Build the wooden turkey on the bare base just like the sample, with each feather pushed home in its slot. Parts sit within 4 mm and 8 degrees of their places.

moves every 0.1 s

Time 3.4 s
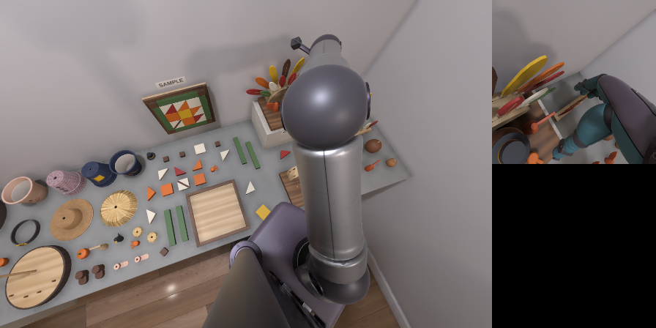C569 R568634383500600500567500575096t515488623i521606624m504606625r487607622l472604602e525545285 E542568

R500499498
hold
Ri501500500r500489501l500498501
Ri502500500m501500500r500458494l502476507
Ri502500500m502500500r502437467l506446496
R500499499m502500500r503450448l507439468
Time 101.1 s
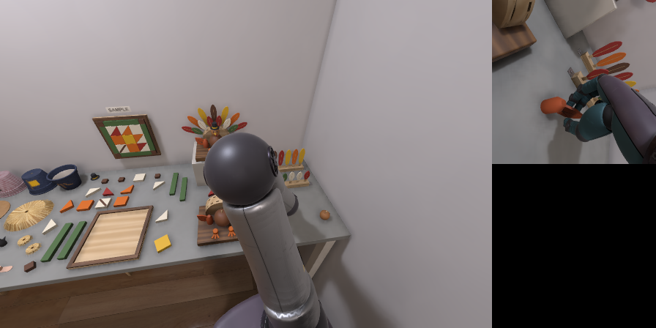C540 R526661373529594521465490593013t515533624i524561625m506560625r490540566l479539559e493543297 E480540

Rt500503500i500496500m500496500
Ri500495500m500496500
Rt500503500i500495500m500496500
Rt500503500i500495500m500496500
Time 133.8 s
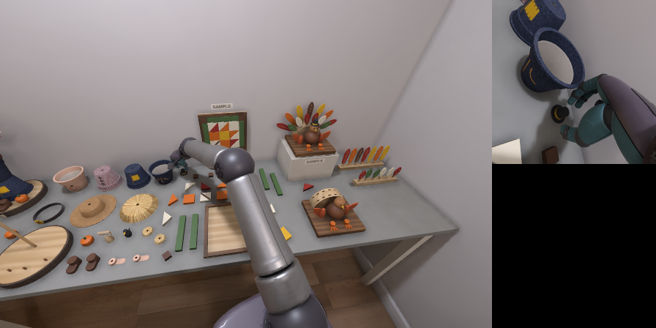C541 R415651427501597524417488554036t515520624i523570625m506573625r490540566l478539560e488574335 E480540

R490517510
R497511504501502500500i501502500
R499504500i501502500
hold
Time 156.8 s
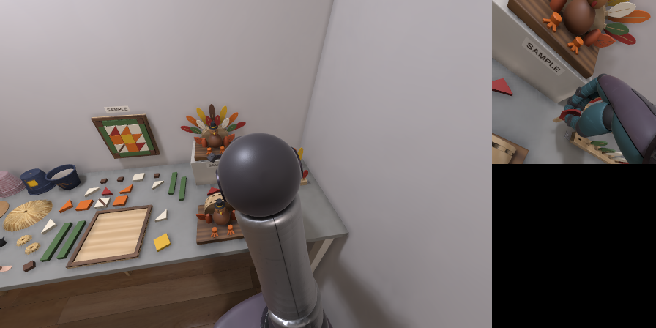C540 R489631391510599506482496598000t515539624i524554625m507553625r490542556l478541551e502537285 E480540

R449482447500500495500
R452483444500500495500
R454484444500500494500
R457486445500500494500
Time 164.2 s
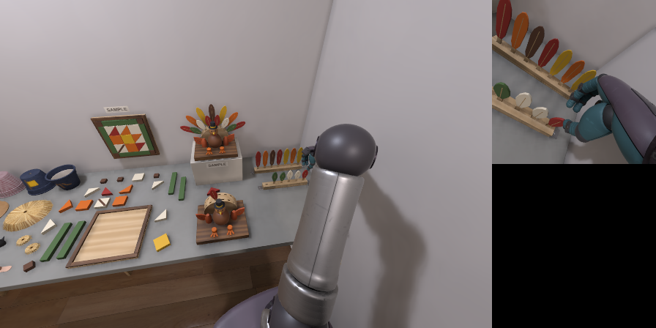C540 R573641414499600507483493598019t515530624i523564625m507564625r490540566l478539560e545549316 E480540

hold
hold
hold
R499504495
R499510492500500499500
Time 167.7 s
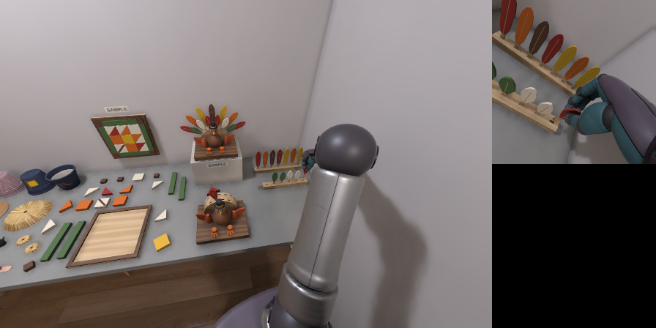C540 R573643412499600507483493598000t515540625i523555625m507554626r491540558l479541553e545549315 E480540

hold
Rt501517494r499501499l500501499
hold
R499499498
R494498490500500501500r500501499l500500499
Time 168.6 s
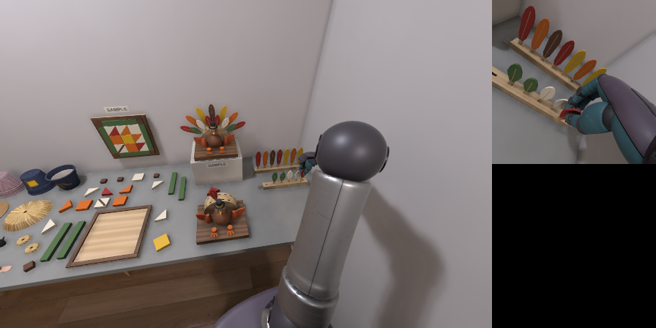C540 R566641401497600506483493598000t515540625i523555625m507554626r490542556l478542551e542544307 E480540

R461489440499499502500
R460489439498499503500
R460490439498499503500
R460490439498499503500
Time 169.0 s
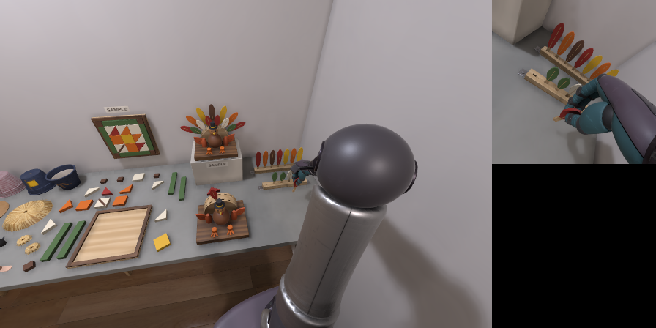C540 R553637382495600505482494598000t515540625i523555625m507554626r490542556l478542551e536536291 E480540

R460490440498499503500
R459489441498499503500
R457489443498499503500
R451488452498499503500
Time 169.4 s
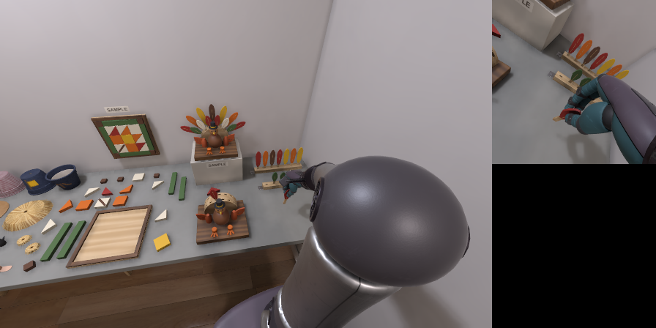C540 R540634363492600503482495598000t515540625i523555625m507554626r490542556l478542551e528533271 E480540

R443487463498499504500
R437487481498499504500
R434486497498499503500
R432487509498499503500
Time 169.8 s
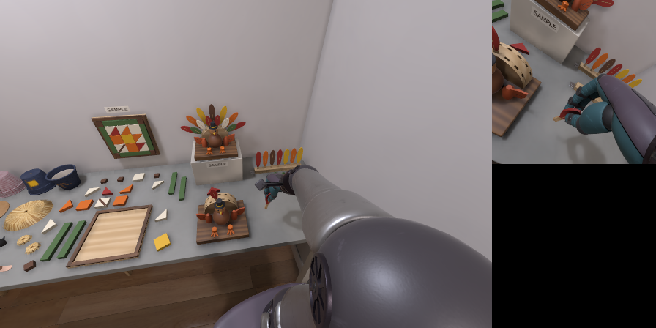C540 R518629355489599501481497598000t515540625i523555625m507554626r490542556l478542551e522533254 E480540

R432486516498499503500
R431486518
R431486520499500504500
R432487519499500504500
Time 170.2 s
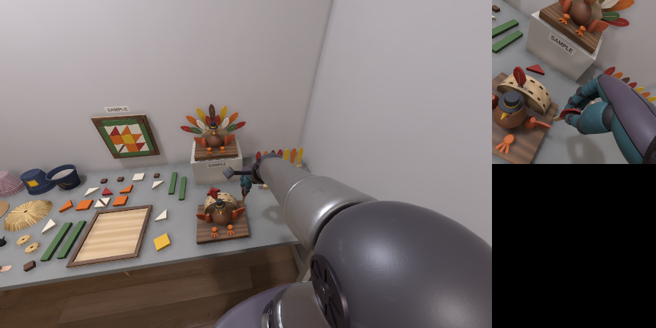C540 R499625360487599500480498598000t515541625i523555625m507554626r490542556l478542551e523532257 E480540

R437491518499500504500
R451500513
R467509508500500502500
R483510503
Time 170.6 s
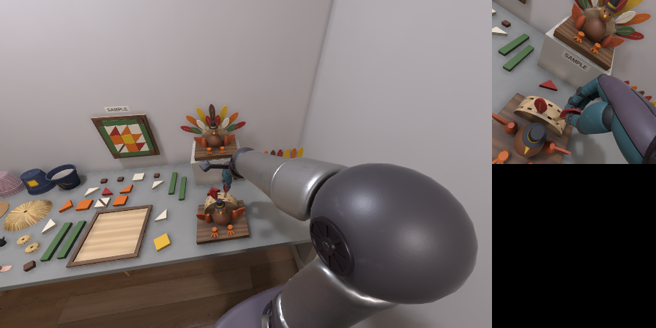C540 R480625364484599498480498598000t515541625i523555625m507554626r490542556l478542551e525532266 E480540

hold
hold
hold
hold
Rt500517494r500501500
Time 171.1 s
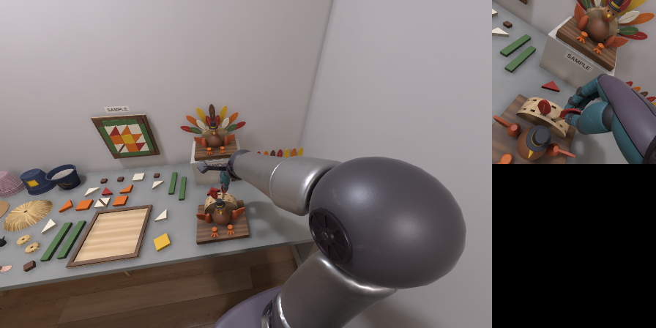C540 R479626365483599499480498598000t515541625i523555625m507554626r490542556l478542551e526532268 E480540

hold
hold
R502500500
hold
hold
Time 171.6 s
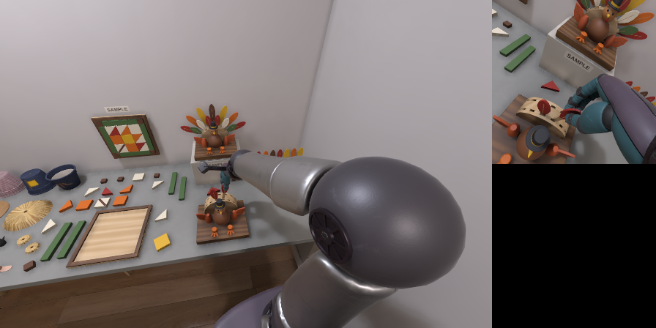C540 R480626365483599499480498598000t515541625i523555625m507554626r490543556l478542551e526532268 E480540

hold
R500500499
R500501498
R500503499
R501504500
R501506501
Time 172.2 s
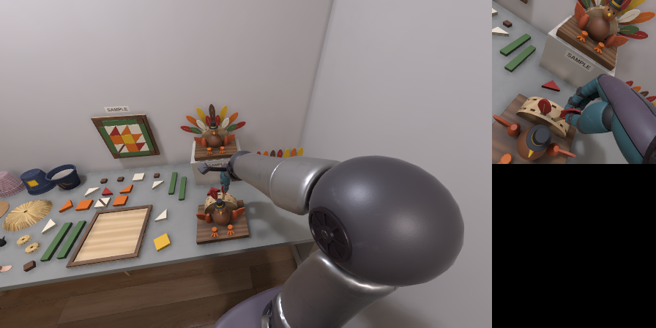C540 R479627365483599499480498598000t515541625i523555625m507554626r490543556l478542551e526532269 E480540

R501507502
R500508501
R499509499
hold
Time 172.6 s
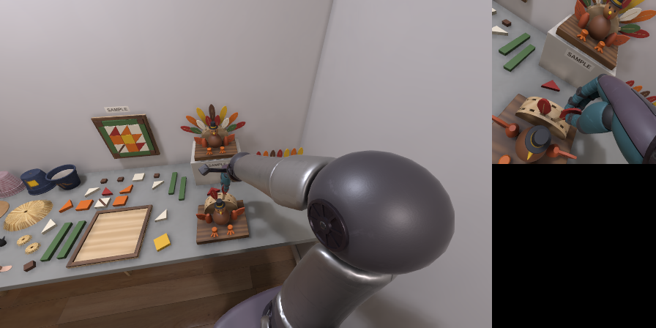C540 R481630368483599499480498598000t514541625i523555625m507554626r490543556l478542551e528533273 E480540

R499508498
R499506498
hold
hold
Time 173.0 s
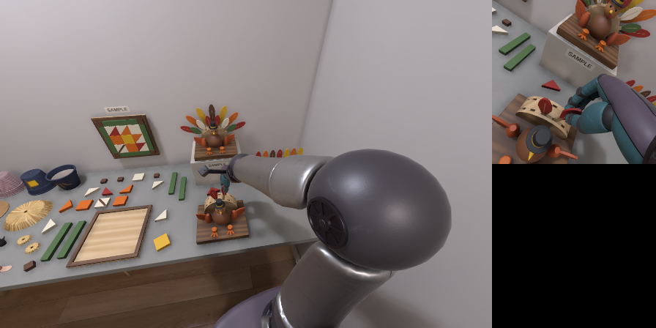C540 R481630368483599499480497598000t514540625i523554625m507554626r490543556l478542551e528533274 E480540

hold
R499509498t502524489i498488495m499488494
R499512498t503527488i498487495m499487494
R498516498t503527487
R498517499m497486493
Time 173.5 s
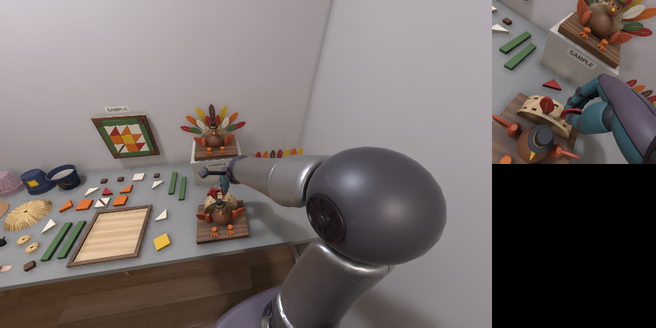C540 R480632367483599499480497598000t515541625i525553625m508554626r490543556l478542551e528533275 E480540

R498517498
R498517498
R499514498
hold
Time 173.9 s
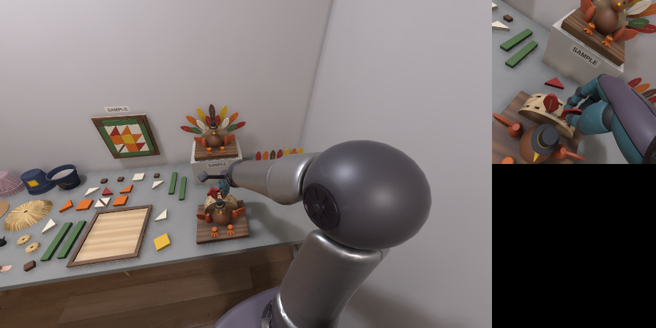C540 R480636367483599499480497598000t514540624i525554625m501553625r490543556l478542551e528533278 E480540

hold
Ri496487494m504486492
hold
hold
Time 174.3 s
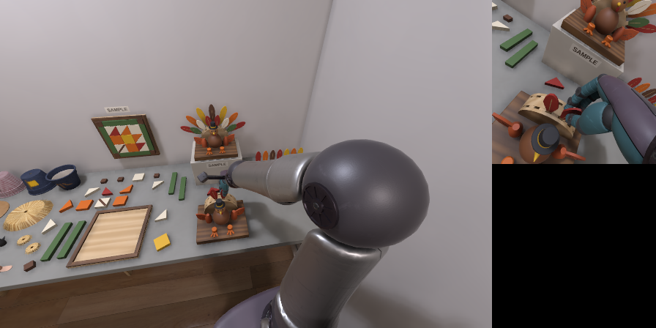C540 R479636367483599499480497598000t515541624i524554625m506553626r490543556l478542551e528533278 E480540

R501503499t501514495i498493498m499492497
R502500499t499500500i501500500m496499500
Rt500498500i500502500m496502500
Rt500496500i500504500m497504500
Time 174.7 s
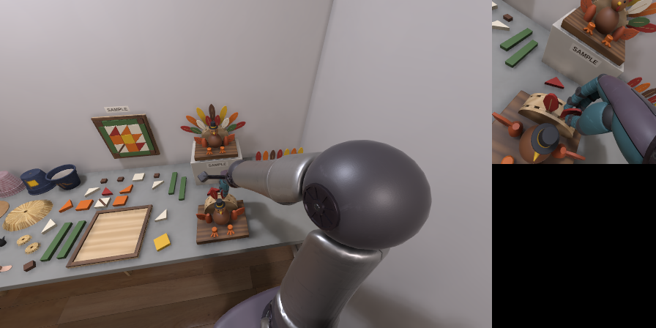C540 R480636367483599499480498598002t514538625i525555625m504555626r490543556l478542551e528533278 E480540

R501500499t500492499i501509500m499508499r500499502l500499501
Ri499508500m501508499r500497503l501497503
Rt500495500i499504500m502504500r500499505l501498505
Rm502501500r500499503
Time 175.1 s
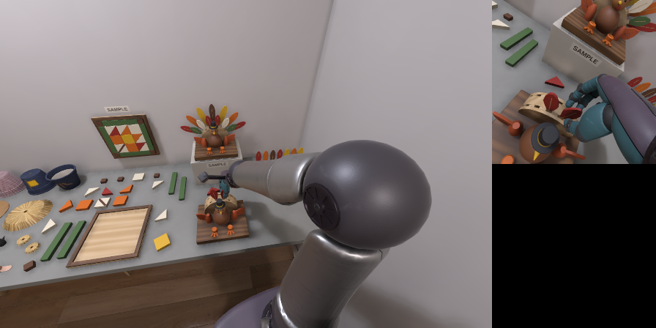C540 R478635365483599499480498598017t514531624i524563625m504563625r490541559l478539554e526532275 E480540

R502494500t501500500m502500500r500500502
R503486500r500500502l500500502
R509478504t500499500i500501500m501502500r500500502
R517473511t500499500r500500502l500500502
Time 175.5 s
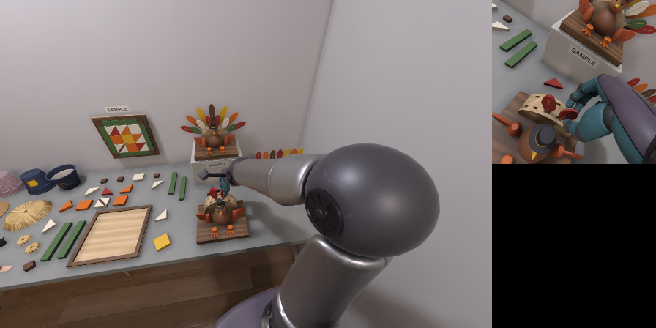C540 R479632365483599499480498598017t515531624i524563625m506563625r490541562l478539557e526532273 E480540

R527477522501500499500m500501500r500500502
R537487535501500498500r500500502l501500502
R545498545502501497500r500500502
R550504551502501496500
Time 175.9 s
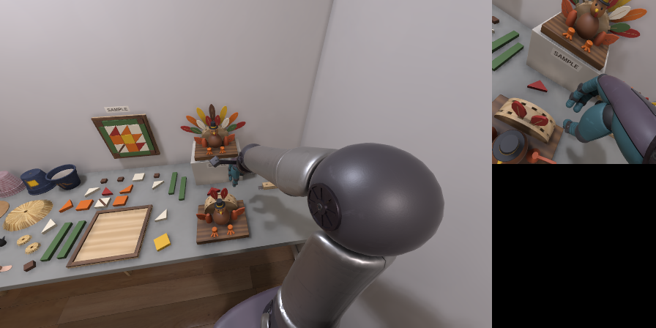C540 R489627375485599500480497598019t515530624i524564625m506564625r490541565l479539559e528532275 E480540

R552507552502501496500r500499501
R552507551502501496500e522510542
R554508548502501496500
R557508544502501496500
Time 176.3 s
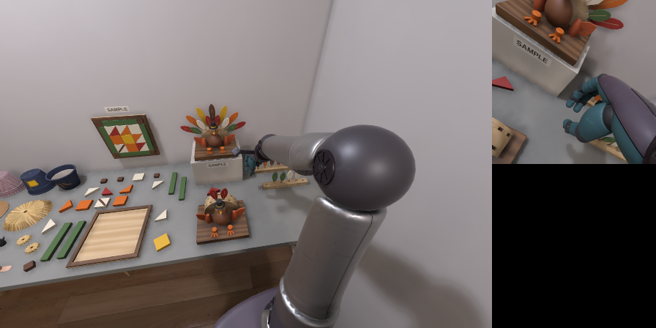C540 R507630393489599501481497598019t515530624i524564625m506564625r490540566l479539559e536536291 E480540

R561508537502501496500
R565508530503501496500
R568508523503501496500
R571509517503501496500
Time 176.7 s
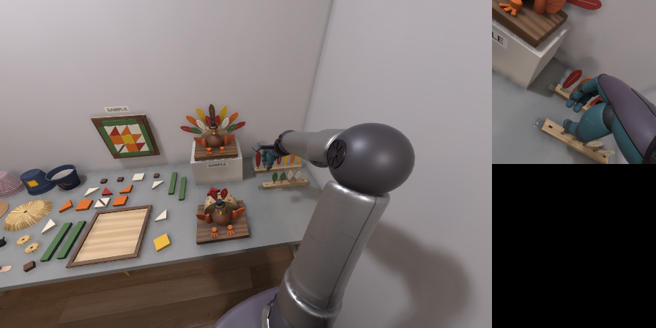C540 R527633405494600504482495598019t515530624i524564625m506564625r490540566l479539559e545540299 E480540

R571510513502501496500
R569511510502501497500
R558514508502501497500
R540519505
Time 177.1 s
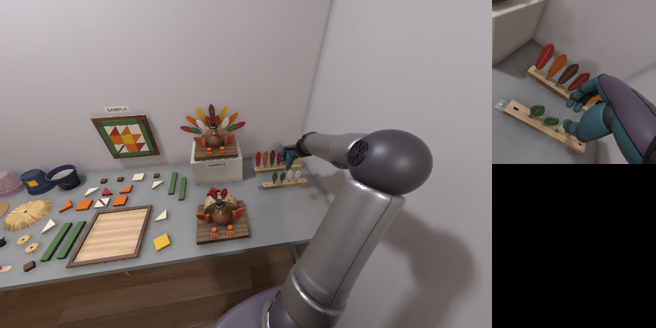C540 R549636409497600506482494598019t515530624i524564625m506564625r490540566l479539559e555545302 E480540

R522519502
R510513500
hold
hold
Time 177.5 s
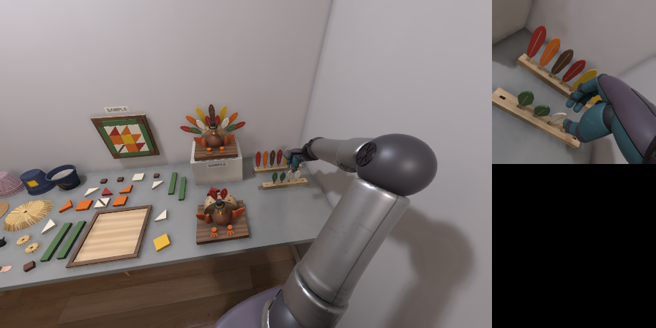C540 R555641410498600507483493598019t515530624i524564625m506564625r490540566l479539559e559547304 E480540

hold
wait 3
R498499499
hold
hold
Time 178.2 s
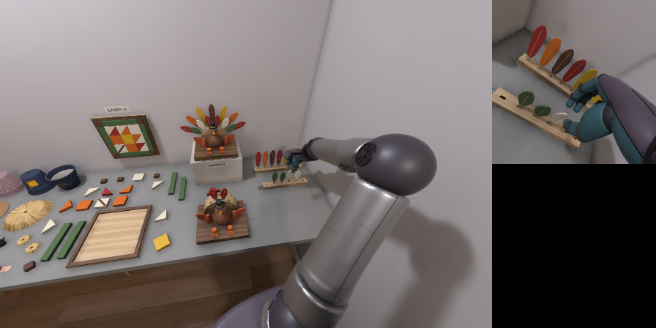C540 R554641410498600507483493598019t515530624i524564625m506564625r490540566l479539559e559547304 E480540

hold
hold
R500504499500501500500
R499510500
R499518500
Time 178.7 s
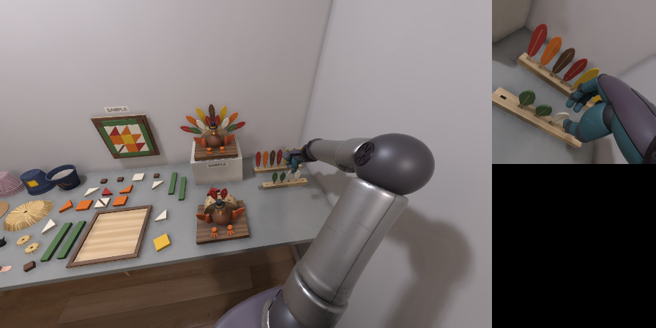C540 R554643410498600507483493598019t515530624i524564625m506564625r490540566l479539559e559547304 E480540

R499522500
R500523499
R500520499
R500514499
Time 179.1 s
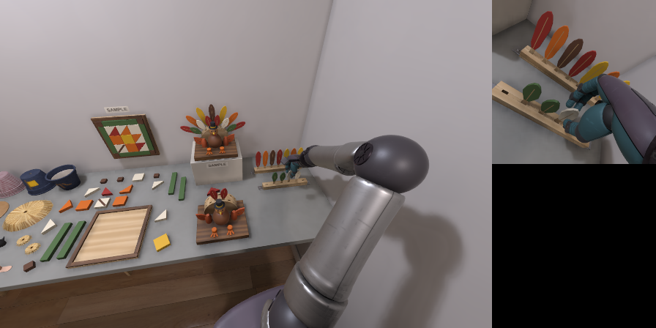C540 R554650410498600506483493598019t515530624i524564625m506564625r490540566l479539559e561550307 E480540

hold
hold
hold
Rt500504500i500495500m500495500
hold
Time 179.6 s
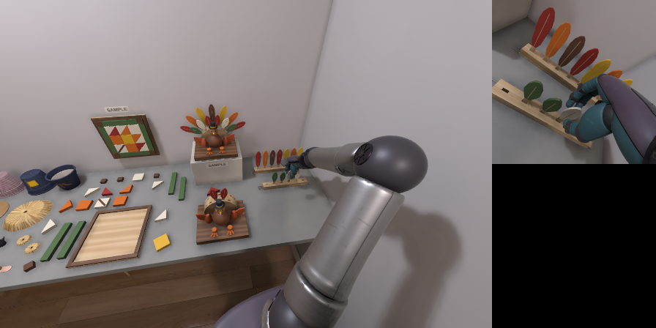C540 R554652410499600507484493598017t515531624i524563625m506563625r490540566l479539559e562551308 E480540

Rt500504500i500495500m500495500
Rt500504500i500495500m500495500
Rt500504500i500495500m500495500
Rt500504500i500495500m500495500
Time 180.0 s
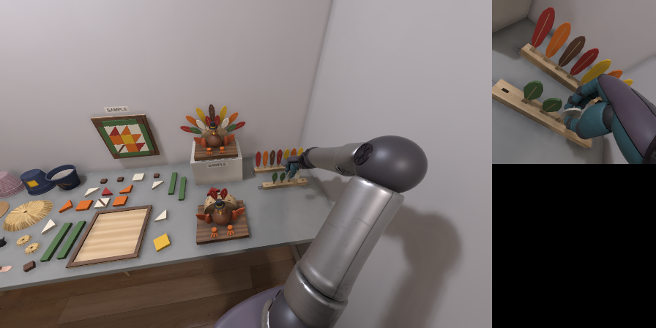C540 R554652410499600506484493598005t515536624i524556626m506556625r490540566l479539559e562551308 E480540

Rt500504500i500494500m500495500
Rt500501500i499498500m500499500
Rt501507498i498497498m500498498r500500499
Rt501513495i498495497m500495497r500500497l500500498
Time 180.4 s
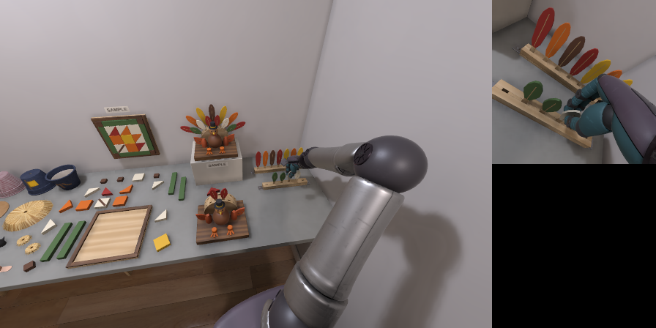C540 R554652410499600507484493598001t515537625i524553626m506554626r490540566l479539559e562551308 E480540

R500499499t502517494i498493497m499493496
R500495499t502515494r500500497l501500497
R500490499i498492497m499492496r500500497
R500484499r500500497l501501497
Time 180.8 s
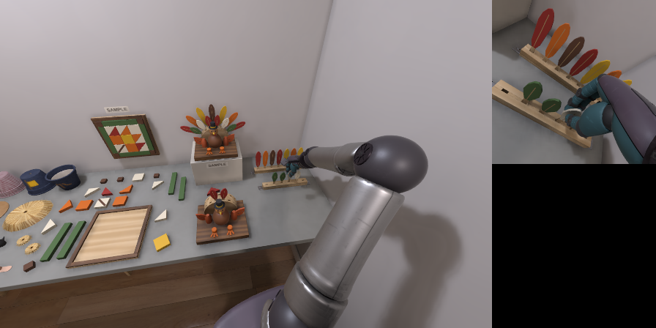C540 R554651410499600506484493598000t515539624i523554626m506554625r490540562l479539557e561550308 E480540

R500482498i499491497r500500497
R500480499
R500479499r500501497l500500498
R500484499
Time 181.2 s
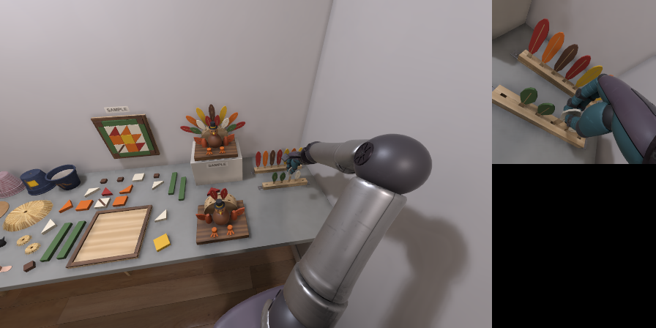C540 R554645410499600507484493598000t515539624i524552626m506553625r491540559l479540554e560548305 E480540

hold
Ri498493497r499501499l500501499
hold
hold
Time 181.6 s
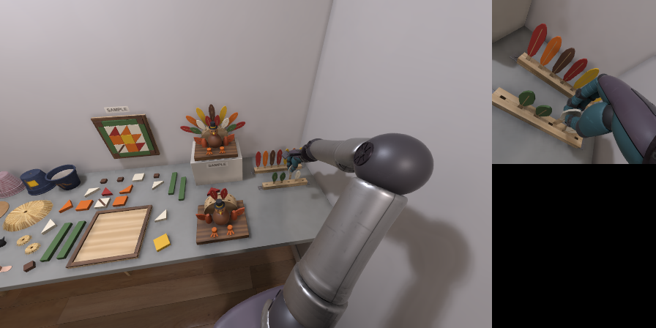C540 R554643410499600506484493598000t515539624i524552625m506553625r490541557l479541552e559547305 E480540

R494498491500500502500r500501499l500501499
R488496482500501504500
R479493468499501507500
R473491458499501510500
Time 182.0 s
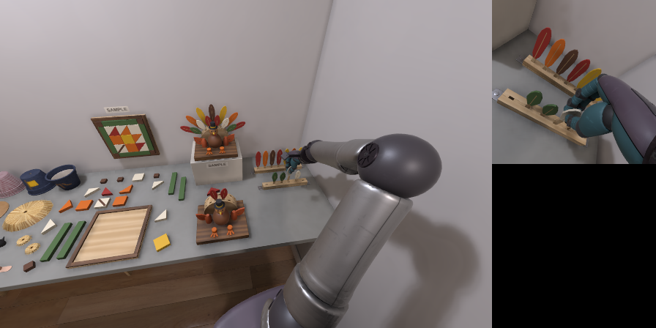C540 R551642406495600506484493599000t515539624i524553625m506553625r490542556l478542551e559546301 E480540

R467490450498501513500
R465490446498501514500
R464489445498500514500
R463489445498500514500
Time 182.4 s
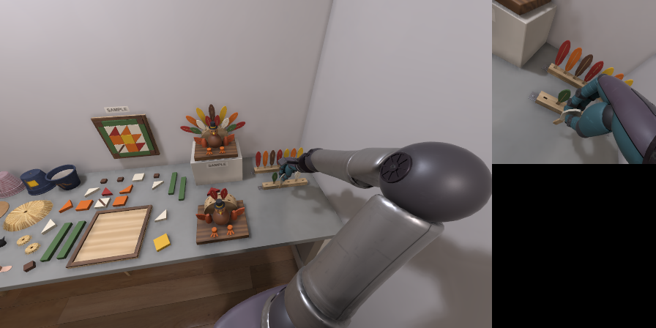C540 R540639390481598505487493599000t515539624i524553625m506553625r490542556l478542551e559541287 E480540

R462489447498500515500e499492456
R459489451497501515500e497494460
R452489464497501515500e496496472
R445487477497500515500e494497485
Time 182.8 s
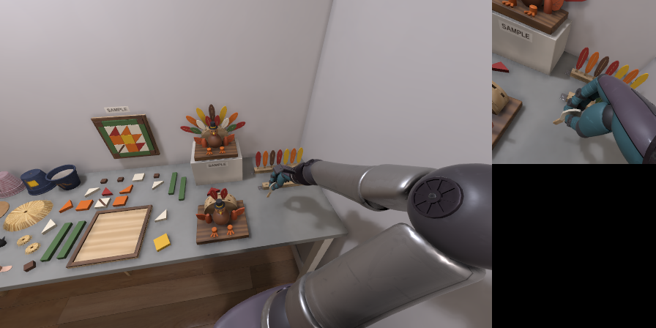C540 R528635376468595503488493599000t515539624i524553625m506553625r490542556l478542551e557538274 E480540

R439487487497500515500
R438486492497500515500
R440489493497501514500
R445492494498501512500
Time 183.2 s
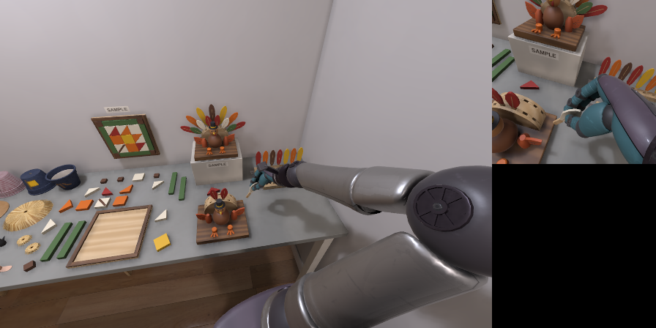C540 R507631371451587500490494599000t515539624i524553625m506553625r490542556l478542551e556538274 E480540

R456501495499500509500
R469507496
R482508497500500503500
hold
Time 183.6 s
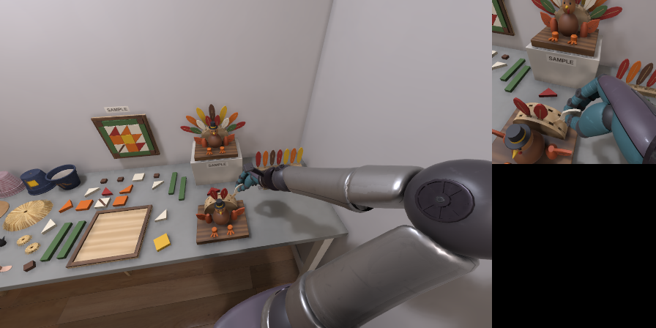C540 R494631369445583499490495599000t515539624i524553625m506553625r490542556l478542551e559540279 E480540

hold
hold
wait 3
R501500500
R501500501
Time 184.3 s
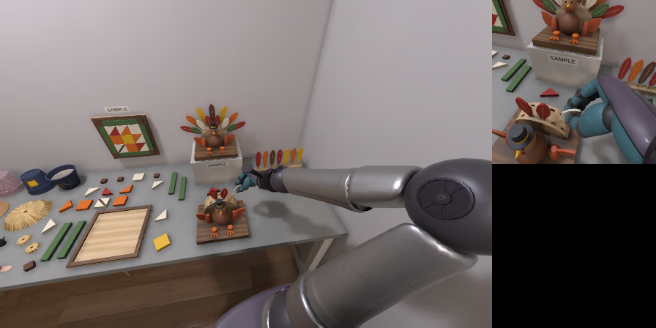C540 R494632369444583499491495599000t515539624i524553625m506553625r490542556l478542551e560540279 E480540

Rt501515494i497492496m500493497r500501500
hold
hold
hold
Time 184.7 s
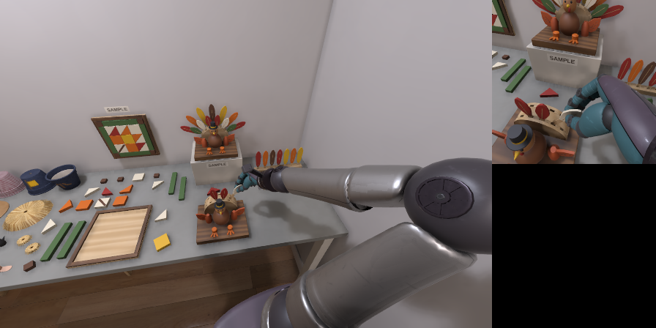C540 R494632369444583499491495599000t515539624i523553625m506553625r490543556l478542551e560540280 E480540

R500501498
R500502497
R499503498
R499504500
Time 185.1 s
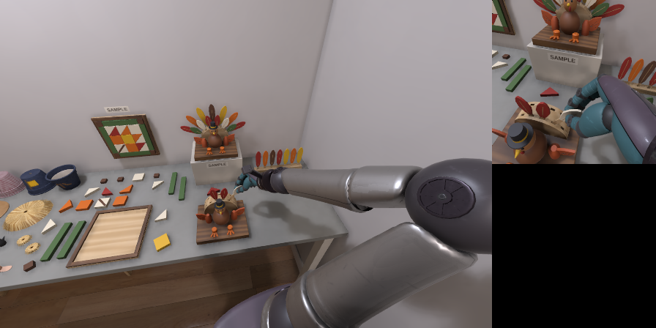C540 R494633369444583499491495599000t515539624i523553625m506553625r490543556l478542551e561540280 E480540

R498506501
R498507501
R496508500
R495508499
